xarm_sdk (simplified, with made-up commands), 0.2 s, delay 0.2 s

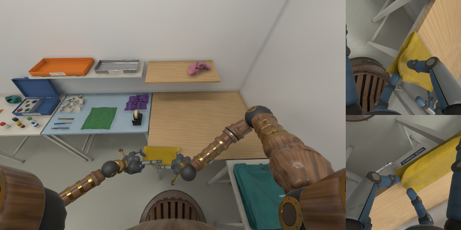R 399 -42 818, 46 11 -88, 86 21 47, 32, tips 0 -26 179, 145 0 158, 0 25 179, -146 0 157. L 414 208 817, 44 -41 -80, 88 2 47, 31, tips 0 26 179, 146 0 157, 0 -25 179, -146 0 157. Base. Head 0 52. Camera 109 2 1730, 61 0 -79, 0 -100 0
right.set_servo_cartesian([398.9, -42.1, 818.2, 152.0, 0.0, 103.5])
right.set_gripper_position(138)
right.move_thumb(0.0, -25.8, 178.6)
right.move_index(145.3, 0.0, 158.3)
right.move_middle(-0.2, 25.5, 178.5)
right.move_ring(-145.9, 0.0, 157.2)
left.set_servo_cartesian([413.9, 207.8, 817.2, 149.7, 21.6, 79.2])
left.set_gripper_position(137)
left.move_thumb(0.0, 25.5, 179.1)
left.move_index(145.6, -0.1, 157.5)
left.move_middle(0.2, -25.5, 178.7)
left.move_ring(-145.8, 0.0, 157.3)
base.move(0.0, 0.0, 0.0)
head.move(0.0, 52.1)

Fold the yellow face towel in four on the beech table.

right.set_servo_cartesian([388.5, -43.4, 820.1, 152.0, 0.0, 103.6])
right.set_gripper_position(155)
right.move_thumb(0.0, -27.8, 178.6)
right.move_index(145.9, 0.0, 157.9)
right.move_middle(-0.2, 27.5, 178.5)
right.move_ring(-146.0, 0.0, 157.1)
left.set_servo_cartesian([413.1, 208.2, 817.6, 149.7, 21.6, 79.2])
left.set_gripper_position(156)
left.move_thumb(0.0, 27.6, 179.1)
left.move_index(145.7, -0.2, 157.8)
left.move_middle(0.2, -27.5, 178.7)
left.move_ring(-145.5, 0.0, 157.6)
base.move(0.1, 0.0, 0.0)
